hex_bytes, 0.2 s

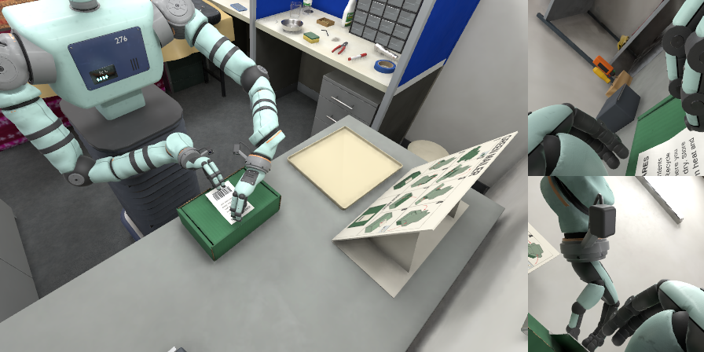R -100 565 454, 58 47 -66, 27 -88 -39, 25, tips 13 17 104, 18 55 105, 3 55 105. L -43 572 375, -14 91 -38, 30 40 86, 19, tips 13 -24 104, 17 -56 105, 4 -56 105. Base. Camera 1484, 2 75 66, 100 -3 0

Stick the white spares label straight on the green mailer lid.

7FA7F07D4800800800B527FF827805800800800800800800800800800800800800A01800800800800800800800800800800800800
